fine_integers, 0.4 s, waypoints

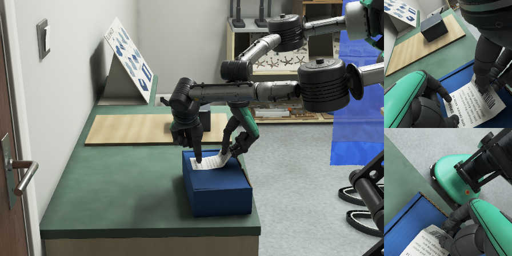R 489 -27 98, 52 11 -85, -83 -18 -53, 0, tips 16 39 124, 24 50 125, 8 48 124, -11 43 55, -22 42 50. L 568 -19 95, -16 2 -99, -13 99 4, 13, tips 15 -27 124, 16 -66 126, 6 -44 74, -10 -40 66, -22 -39 60. Base. Camera 592 1365 682, -1 -94 -35, -100 1 -1
48943,-2707,9844,-20732,16792,-4830,0,1620,3872,12356,2415,5026,12511,789,4847,12370,-1055,4336,5549,-2211,4180,5043,56824,-1923,9530,1945,-29709,-394,1331,1477,-2653,12440,1551,-6604,12551,639,-4364,7408,-982,-3995,6646,-2160,-3916,6001,0,0,0

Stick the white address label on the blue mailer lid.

48935,-2656,9818,-20724,16784,-4809,0,1611,5200,11857,2273,4626,12299,462,3862,11773,-1077,4368,5523,-2160,4141,5105,56743,-706,9675,1960,-29899,-398,1358,1500,-2682,12436,1535,-6637,12554,651,-4369,7480,-983,-3998,6659,-2122,-3837,5948,1,-1,0
